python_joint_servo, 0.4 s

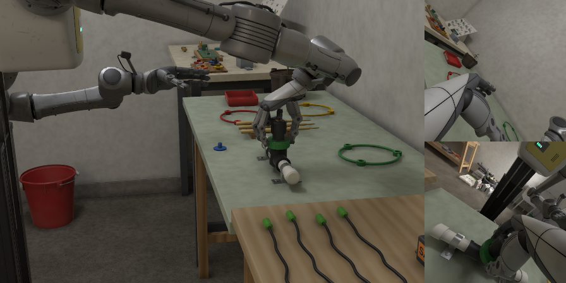R joints 69 22 -78 45 -72 98 43, 588 -62 79, 0 0 -100, -99 16 0, 48, tips 13 18 134, 26 82 135, 8 82 135, -11 44 64. L joints -35 5 -2 128 -131 8 -137, 430 196 191, 79 -61 -7, -62 -79 -3, 104, tips 9 10 133, 25 -112 135, 7 -113 135, -11 -113 131. Torso joints 772. Camera 150 -1342 500, 20 93 -30, 98 -21 -2
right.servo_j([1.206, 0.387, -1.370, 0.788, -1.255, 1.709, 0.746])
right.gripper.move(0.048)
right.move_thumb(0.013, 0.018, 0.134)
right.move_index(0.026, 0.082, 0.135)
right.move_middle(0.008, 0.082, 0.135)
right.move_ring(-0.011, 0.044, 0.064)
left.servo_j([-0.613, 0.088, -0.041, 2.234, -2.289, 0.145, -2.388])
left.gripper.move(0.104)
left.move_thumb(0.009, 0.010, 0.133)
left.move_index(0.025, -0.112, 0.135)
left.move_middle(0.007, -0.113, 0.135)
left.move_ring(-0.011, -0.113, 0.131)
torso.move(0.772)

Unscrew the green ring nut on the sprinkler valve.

right.servo_j([1.348, 0.284, -1.574, 0.838, -1.499, 1.840, 0.072])
right.gripper.move(0.033)
right.move_thumb(0.020, 0.071, 0.112)
right.move_index(0.023, 0.053, 0.127)
right.move_middle(0.006, 0.054, 0.125)
right.move_ring(-0.011, 0.045, 0.060)
left.servo_j([-0.613, 0.090, -0.042, 2.234, -2.289, 0.144, -2.387])
